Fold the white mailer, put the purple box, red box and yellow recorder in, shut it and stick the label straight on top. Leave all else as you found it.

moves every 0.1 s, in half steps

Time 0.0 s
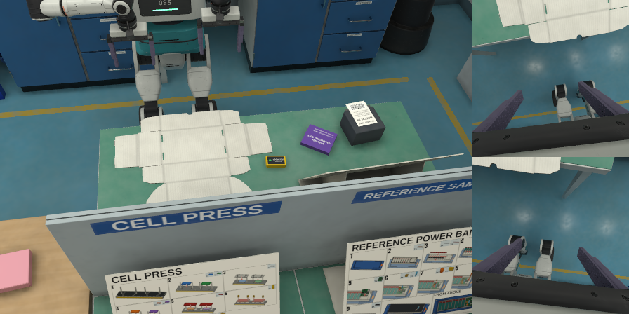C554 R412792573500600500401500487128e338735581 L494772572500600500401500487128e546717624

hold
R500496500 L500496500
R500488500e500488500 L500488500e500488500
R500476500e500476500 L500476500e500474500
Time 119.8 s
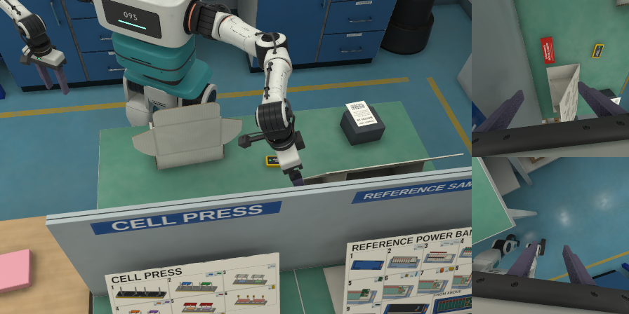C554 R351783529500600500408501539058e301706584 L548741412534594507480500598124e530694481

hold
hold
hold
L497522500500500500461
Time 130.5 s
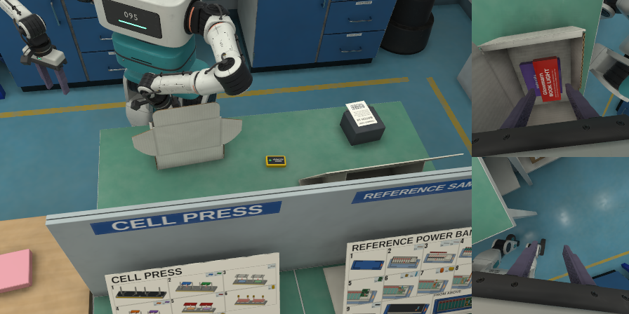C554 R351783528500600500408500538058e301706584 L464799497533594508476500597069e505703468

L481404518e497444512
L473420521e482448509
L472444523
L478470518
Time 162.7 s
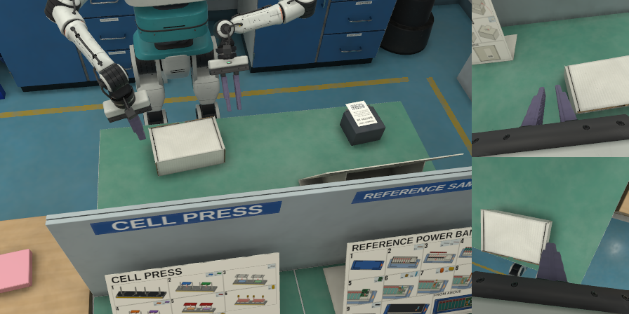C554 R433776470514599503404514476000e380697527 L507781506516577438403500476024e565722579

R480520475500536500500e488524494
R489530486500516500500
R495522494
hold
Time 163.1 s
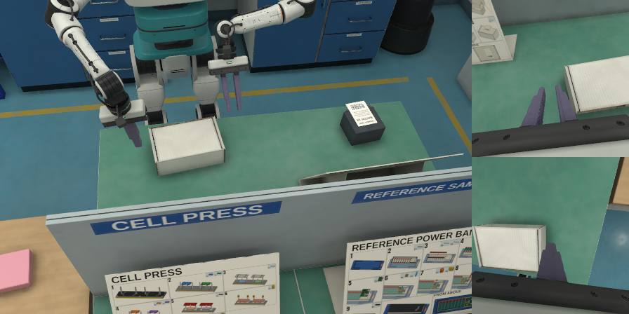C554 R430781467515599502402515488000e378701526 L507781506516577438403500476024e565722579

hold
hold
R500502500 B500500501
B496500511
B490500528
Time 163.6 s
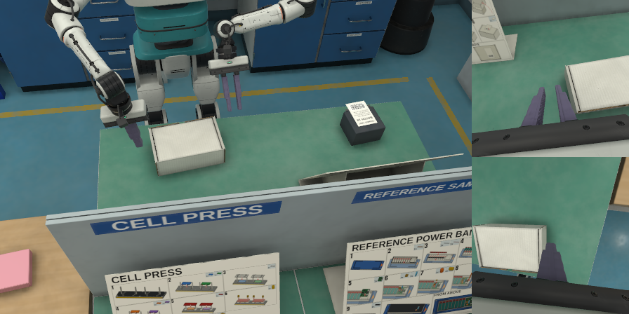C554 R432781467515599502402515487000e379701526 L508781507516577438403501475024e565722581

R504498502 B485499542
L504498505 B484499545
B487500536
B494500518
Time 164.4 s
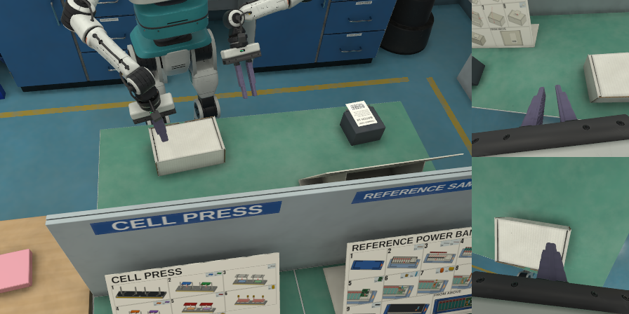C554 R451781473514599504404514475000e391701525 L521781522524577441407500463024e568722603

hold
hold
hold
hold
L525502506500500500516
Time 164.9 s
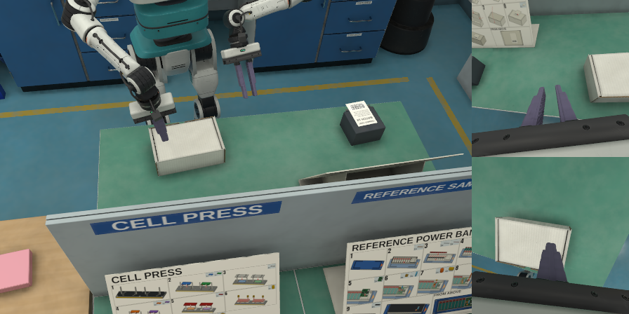C554 R451781474514599504404514475000e391701525 L521781522524577440407500463024e568722603

L554502513500502497500
L585502519501512489500
L607502525504520479500
L618498526505530471500e535484608
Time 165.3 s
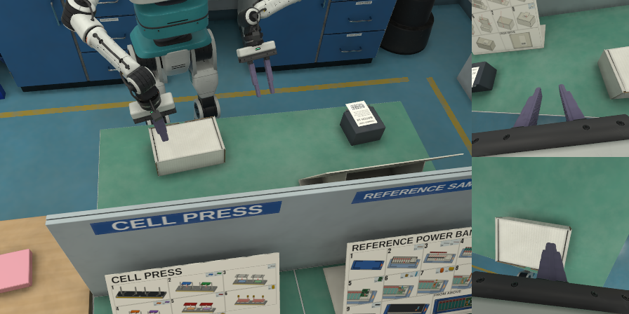C554 R451781474514599504404514475000e391701525 L538781526526575440405509470040e575722618

L619498527506538462500e528482611
L621498529508544455500e517490607
L621498526508548450500e510494605
L618498526509552447500e501496597
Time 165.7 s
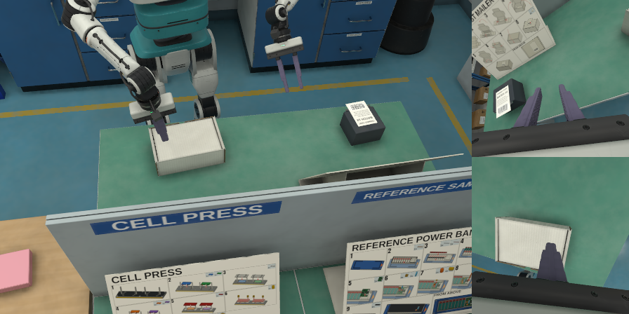C554 R451781474514599504404514475000e391701525 L564781532528570435408540503040e579719642

L614498527507552445500e494500589
L612500525507552445500e491502579
L612502525507552445500e488502568
L606500523507546454500
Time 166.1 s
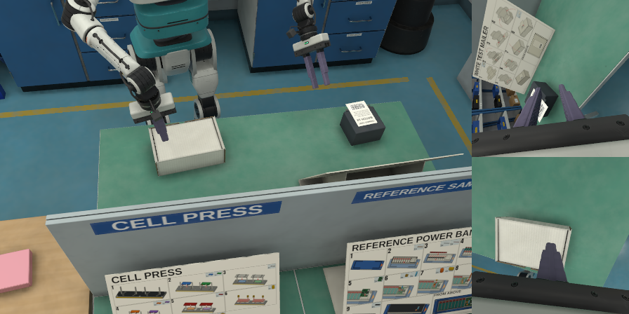C554 R451781474514599504404515475000e391701525 L589781538528563427439570537040e577719659

L596502523507540461500
L585504519505532465500
L572506516503526472500
L562510514502522478500
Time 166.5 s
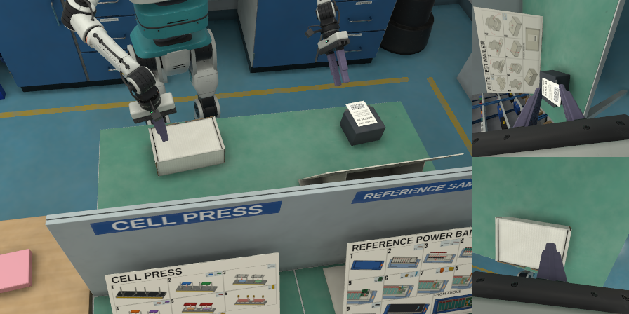C554 R451781474514599504404514475000e391701525 L608782542524559423469580552040e576719664

L560512514502518480500
L547522511503514485500
L535532508502508490500
L519528505
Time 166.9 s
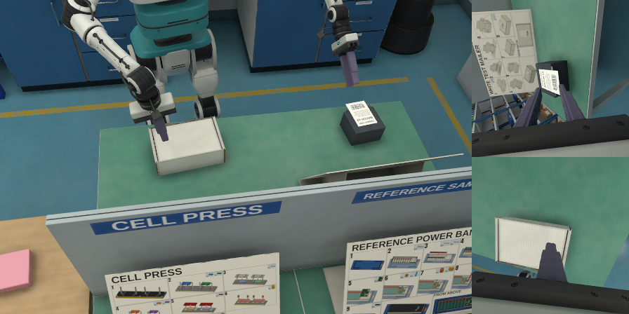C554 R451781474514599504404514475000e391701525 L618786545522558422484582555040e577720662

L507512502499502498500
hold
L500498500
hold
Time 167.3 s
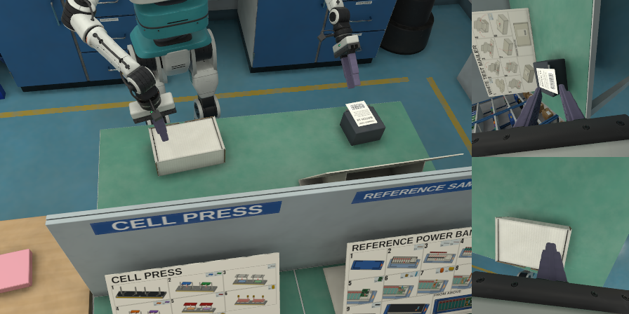C554 R451781474514599504404514475000e391701525 L619788545522557421485582555040e577720662

hold
hold
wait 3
Le500504500
hold
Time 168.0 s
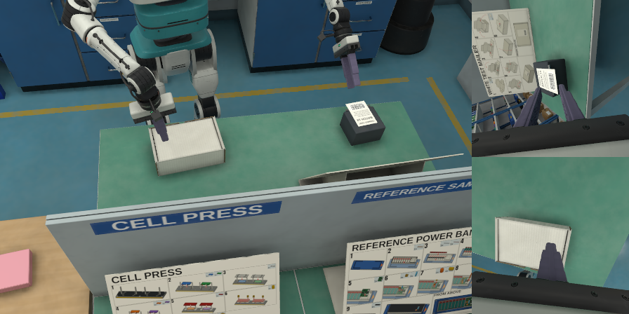C554 R451781474514599504404514475000e391701525 L619788545522557421485582555040e577720662

hold
Le499500498
Le499500498
Le499502498
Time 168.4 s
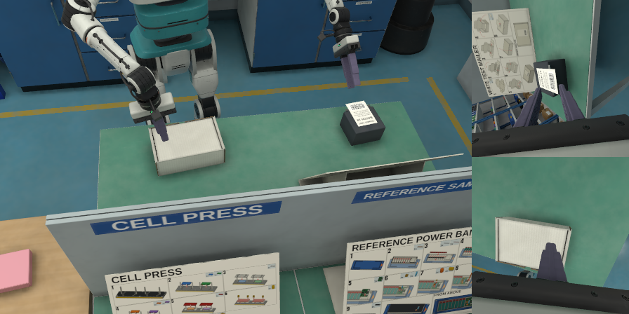C554 R451781474514599504404514475000e391701525 L619788545522557421485582555040e577720662

Le499502498
Le499502498
L500500500e499500498
Le499500498
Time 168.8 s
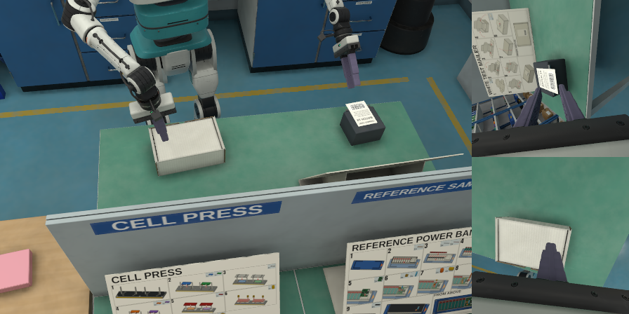C554 R451781474514599504404514475000e391702525 L619788545522557421485582555040e577721662

Le499502498
Le500502500
Le500500500
Le500500500
L500500500e499500498
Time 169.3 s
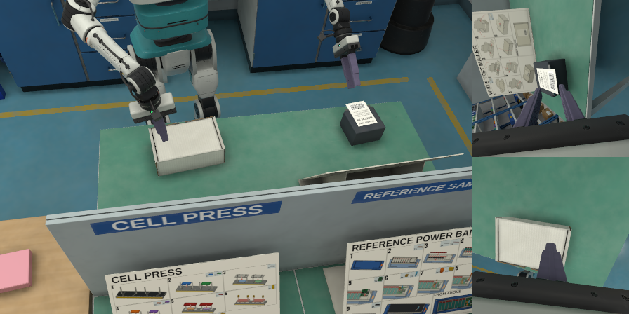C554 R451781474514599504404514475000e391702525 L619788545522557421485582555040e577721662

Le500502500
Le499502498
Le500502500
Re500500500 L499508496493500498500e485580520
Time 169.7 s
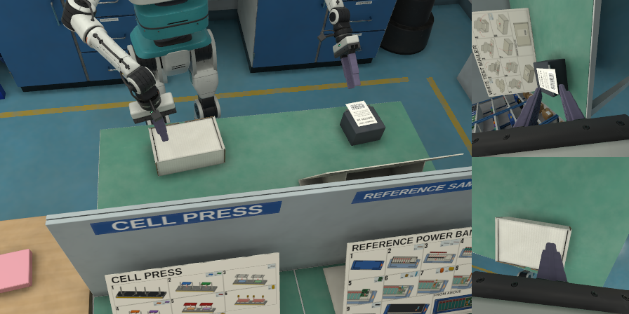C554 R451781474514599504404514475000e391702525 L619788544522557421485582555040e577721662

L500520487483500495500e479606522
L510538490472498494500
L526554497460494491500
L549568510457488491500
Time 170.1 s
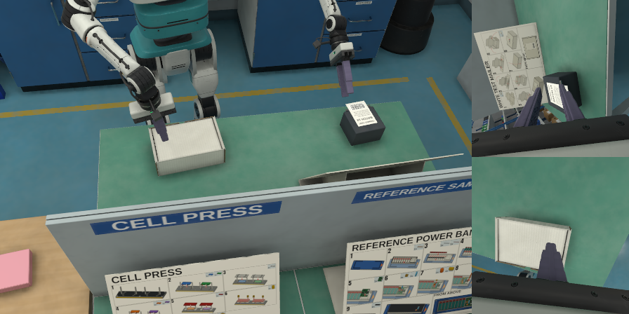C554 R451781474514599504404514475000e391701525 L610787531515550415493587550040e577729657

L580572526461480493500
L602572544468472495500
L598566549478472498500
L563546534489482499500
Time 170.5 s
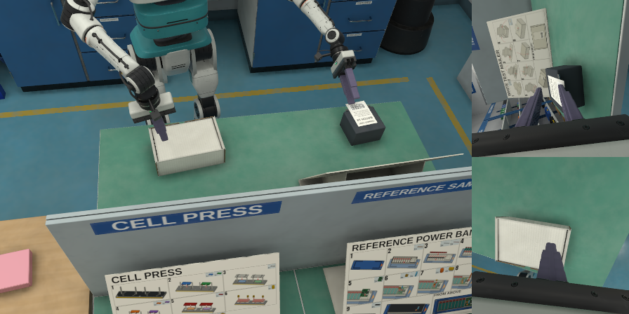C554 R450780474514599503404515475000e391701525 L619793532522531408491595530036e566759656

hold
hold
hold
L523536507510494497464
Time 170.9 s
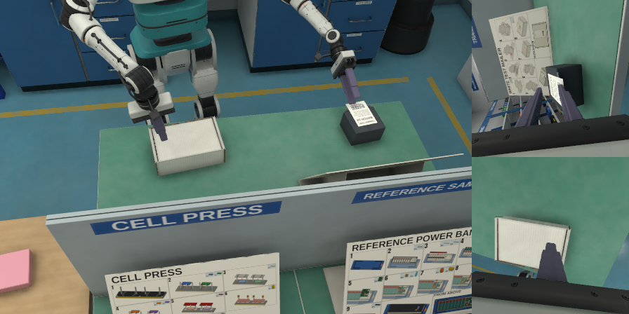C554 R450781474514599504404515475000e391701525 L619793532522531408491595529036e563763656

hold
hold
hold
hold
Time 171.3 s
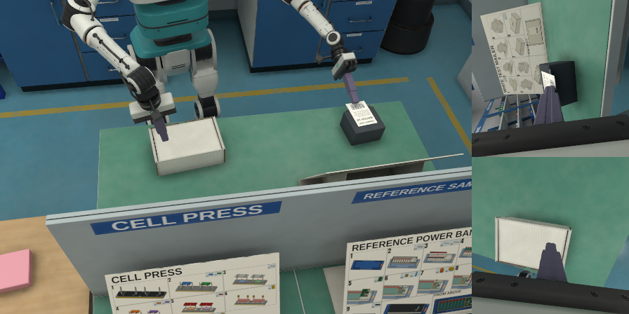C554 R451781474514599504404514475000e391701525 L621797533524533409490594532000e564762656

hold
hold
R499500498 L503496495
L503488495
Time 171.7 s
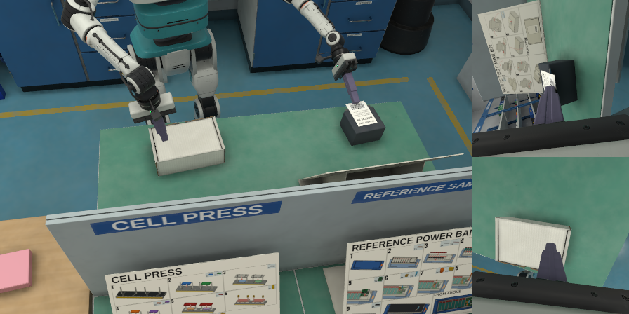C554 R451781474514599504404514475000e391701525 L622797533525535410491594533000e564761656

R503502500 L503480495
L500474497
R500500500 L500470500
L498464501e517466512
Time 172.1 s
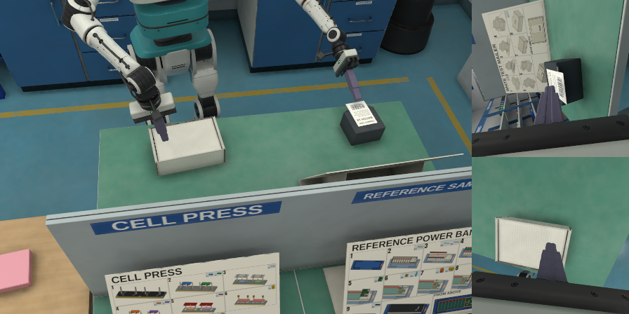C554 R451781474514599504404514475000e391701525 L622791533525535410491594533000e567757657

L498454504e521456517
L496446508e523446520
L487446506e525432521
L470452498e524424517
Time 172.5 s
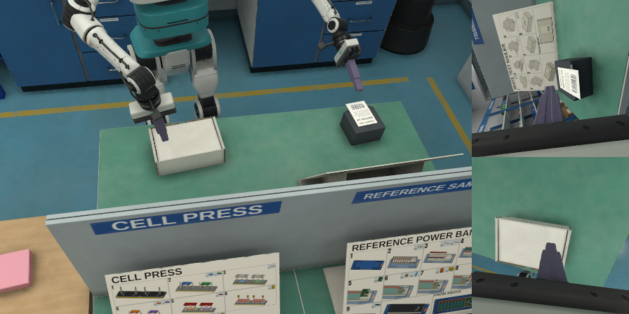C554 R451781474514599504404514475000e391701525 L621781534525535410491594533000e572745662

L457466491e513450513
L450480486498502501500e496504508
L450492486
L453494489
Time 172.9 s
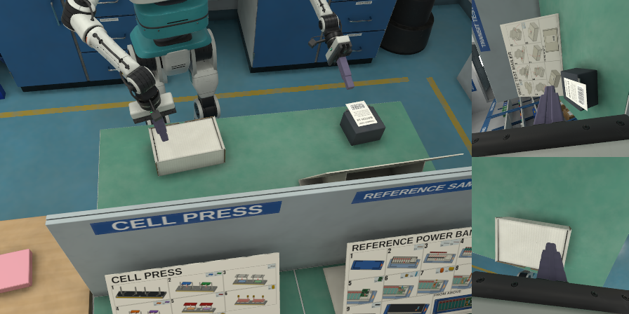C554 R451781473514599504404514475000e391701525 L610776531525534409491594533000e572743664

L453492489
L432494483
L403494475
L387494470
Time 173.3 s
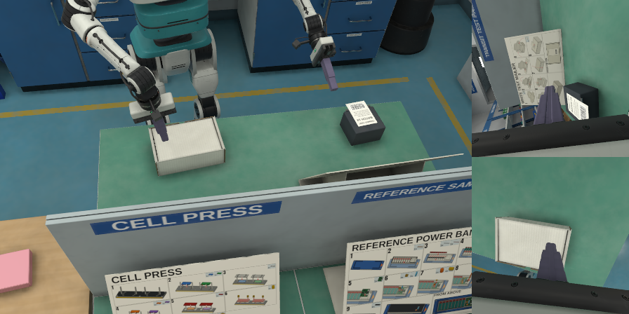C554 R451781473514599504404514475000e391701525 L592775527525535409491594533000e565757662

L384494470e444590463
L381496470
L381496470
L381496470
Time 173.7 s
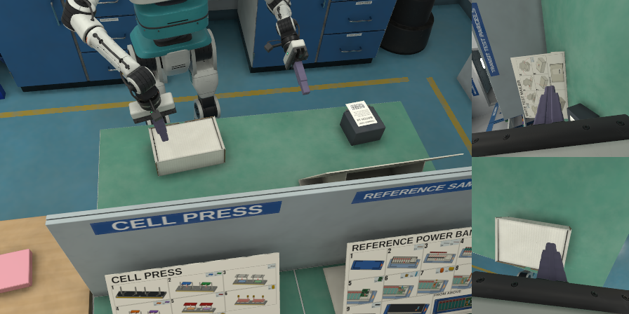C554 R451781473514599504404514475000e391701525 L567774520525534409491594533000e553775653

L381498470
L380496468e428552439
L381496467500500500500
L381498470
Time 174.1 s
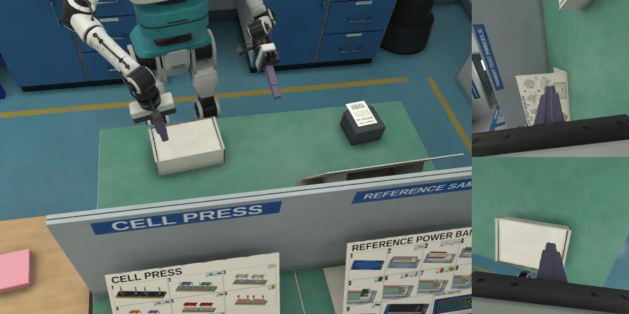C554 R451781473514599504404514475000e391701525 L541773513525534409491594533000e538786640

L381498470
L381496470
L381498470
L381498470e412512450
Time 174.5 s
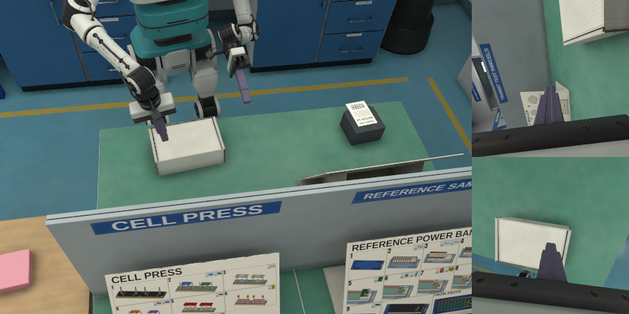C554 R451781473514599504404514475000e391701525 L515772507525534409491594533000e521791628

L381496470e411506453
L381498470e415498455
L381498470e428490455
L381498470e450482448
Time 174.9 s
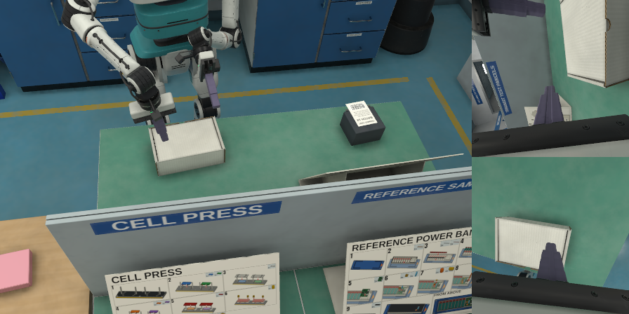C554 R451781473514599504404514475000e391701525 L489772500525534409491594533000e503791617

L381500470e459476443
L384504470e468470438
L387510470e476464435
L413522478e482472453
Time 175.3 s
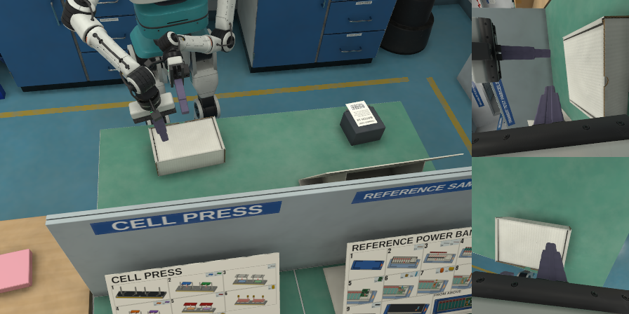C554 R451781473514599504404514475000e391701525 L464773494526534409491594533000e495785604

L445530485e484486480
L472526494
hold
hold
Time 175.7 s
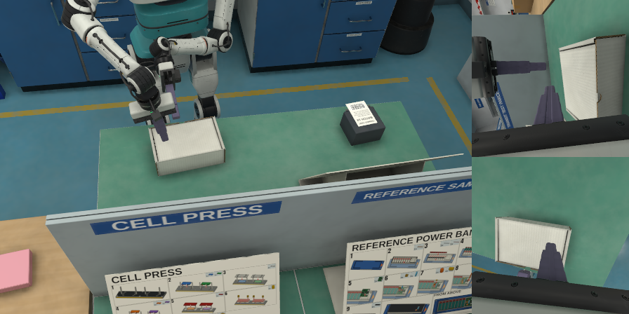C554 R451781473514599504404514475000e391701525 L459777492525534409491594533000e492783601

hold
hold
L500500500
L507500502500500500540
L527502509
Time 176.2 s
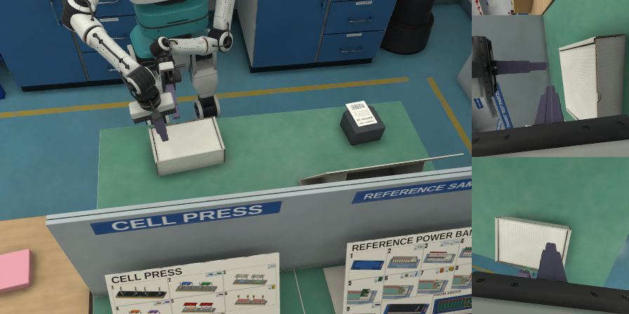C554 R451781473514599504404514475000e391701525 L459777492525534409491594533000e493783602

L555504517
L585506526
L606506533503500500500
L616504536
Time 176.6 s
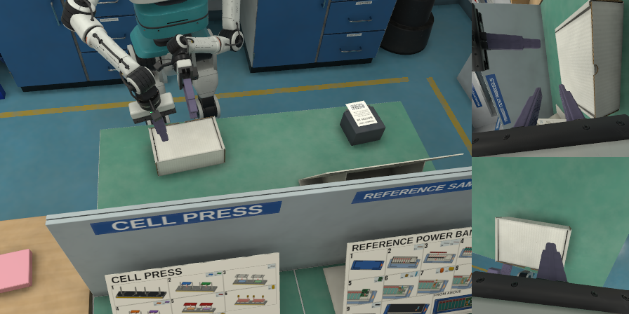C554 R451781473514599504404514475000e391701525 L476778498524535410491594534040e506787609

L616504536503500500500
L616504536504500502500
L616504536506498501500
L617502537506498501500
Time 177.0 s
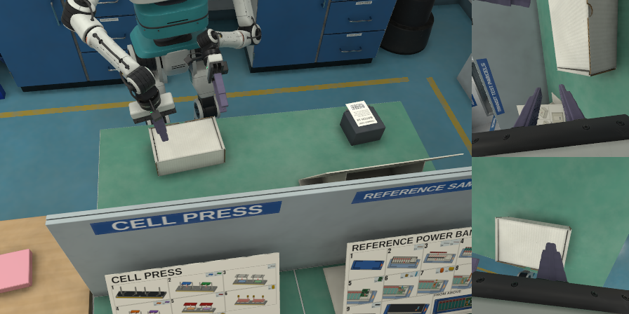C554 R451781473514599504404515475000e391701525 L498779505524538410490593536040e525788620

L615502538506498501500
L615502538506500501500
L616504536507500502500
L616502536507498502500
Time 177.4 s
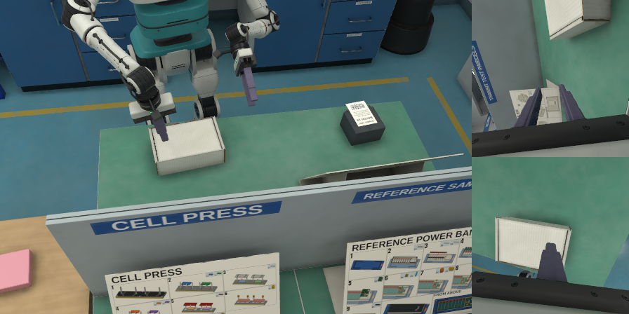C554 R451781473514599504404514475000e391701525 L527779514523542412489591541040e544782633

L616502536507498502500
L617502537508500501500
L617502537508500501500
L617502537507498502500
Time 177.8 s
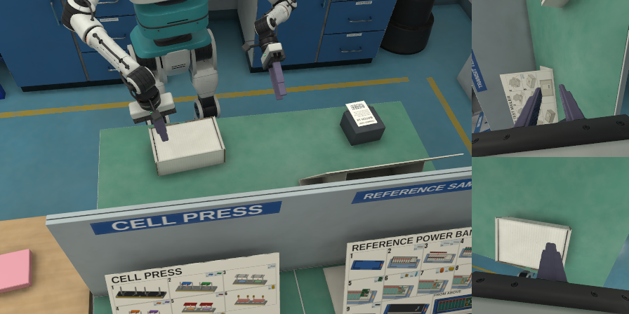C554 R451781473514599504404514475000e391701525 L552780522523548415488588546040e560768648

L616502536507498502500
L615502538507500502500
L615502538507500502500
L615504538507500499500
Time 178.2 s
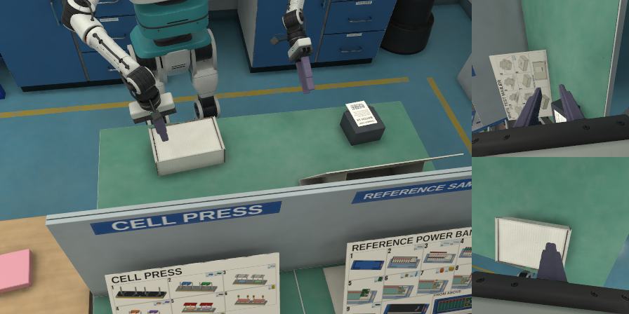C554 R451781473514599504404515475000e391701525 L577780531522552418486585550040e570748661

L616504536506500501500
L616504536507500502500
L614506537
L611512536506498501500
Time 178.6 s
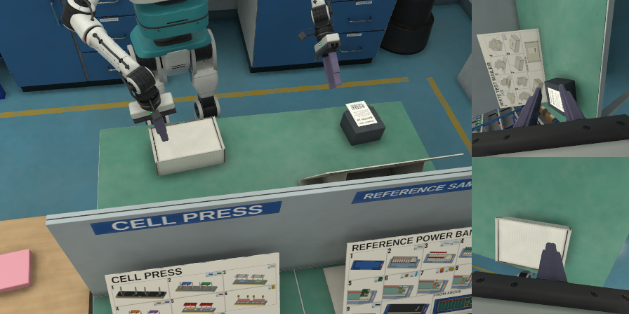C554 R451781473514599504404514475000e391701525 L602781539522556420486583554040e575726665

L600520532
L570530521
L538534513
L515520506
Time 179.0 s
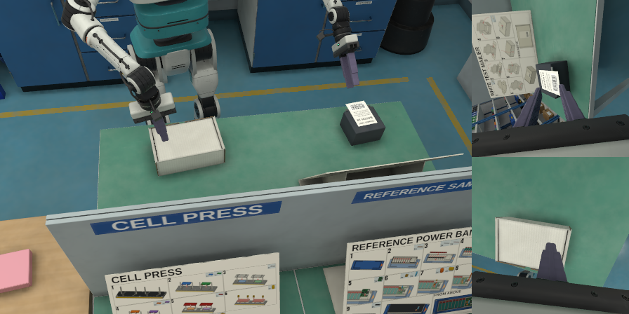C554 R451781473514599504404514475000e391701525 L618787544522557421485582555040e575729664

hold
L498502501
hold
L500504497497500500500
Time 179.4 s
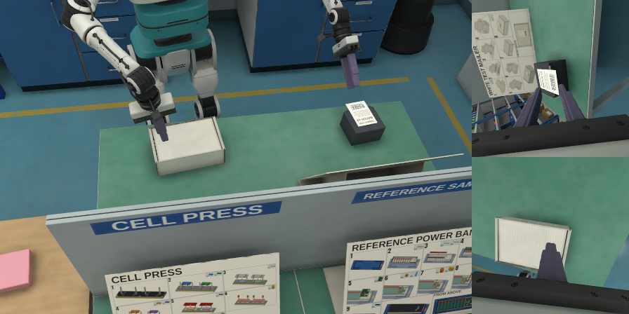C554 R451781473514599504404514475000e391701525 L619788544522557421485582555040e575730664

L502516493488502497500
L503528488478502495500
L506534482474500493500
L509532480474498493500
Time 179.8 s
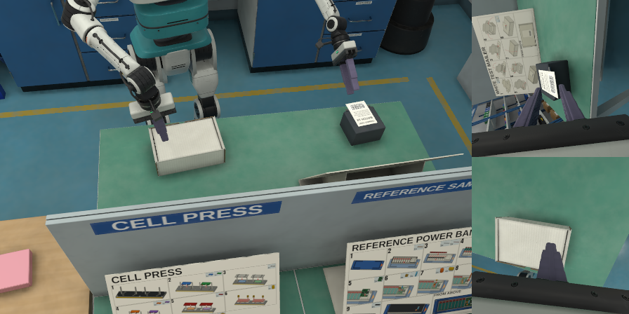C554 R451781473514599504404514475000e391701525 L619792542522547415488588546040e572742665

L512526470479498493500
L511518463489498496500
L510510464495500497500
L506508475496500498500
